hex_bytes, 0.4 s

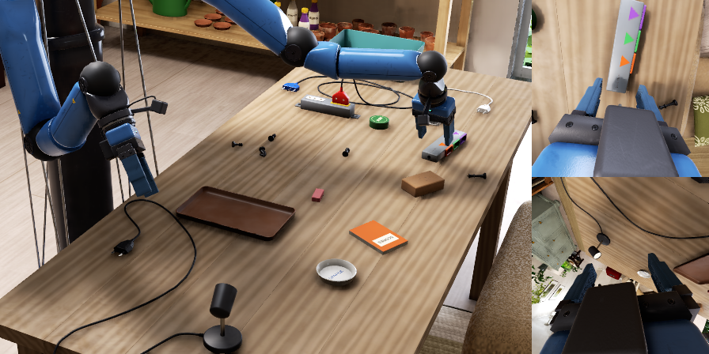R -208 777 1405, 42 79 -46, 1 50 87, 94. L 448 901 1937, 21 93 30, 82 0 -57, 62. Base. Camera 970, 1 47 88, 100 -2 0

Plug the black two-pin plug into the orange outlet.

8008008008008008000007807D59428027DB814572800800800
